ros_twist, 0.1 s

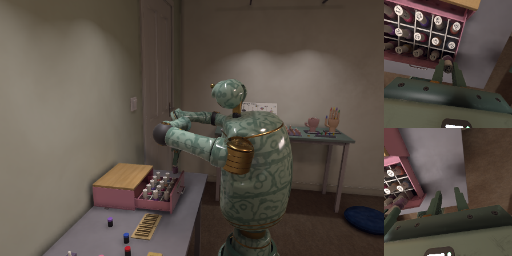R 442 -313 169, 1 1 -100, 1 -100 -1, 31. L 412 -141 162, 17 1 -98, 1 -100 -1, 20. Base. Camera 97 1113 661, 17 -96 -23, -98 -18 1

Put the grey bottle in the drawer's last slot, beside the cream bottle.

right_twist: {linear: {x: 0.000, y: 0.000, z: 0.000}, angular: {x: 0.00, y: 0.00, z: 0.00}}
right_gripper: {position: 0.031}
left_twist: {linear: {x: -0.002, y: -0.007, z: -0.071}, angular: {x: 0.00, y: 0.00, z: 0.00}}
left_gripper: {position: 0.000}
cmd_vel: {linear: {x: 0.000, y: 0.000}, angular: {z: 0.00}}
